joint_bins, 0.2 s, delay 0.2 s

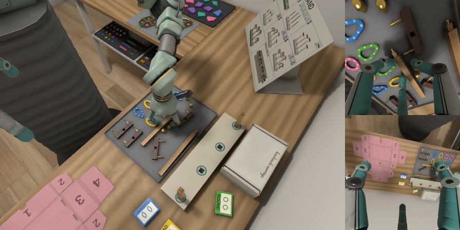R joints 106 10 -84 91 -116 122 132, 452 23 436, 0 0 -100, 0 100 0, 142, tips 0 -82 147, 71 41 147, -71 41 147. L joints 22 52 -44 105 84 -104 -90, 387 340 26, 0 0 -100, 94 33 0, 41, tips 0 29 147, 24 -14 146, -24 -14 146. Torso joints 494. Base. Camera 742 191 690, -46 23 -86, 50 87 -3

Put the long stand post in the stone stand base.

128 128 128 128 128 128 128 255 128 128 128 128 128 128 128 128 128 128 128 128 128 128 128 128 67 128 124 128 124 130 128 132 130 128 128 128 128 128
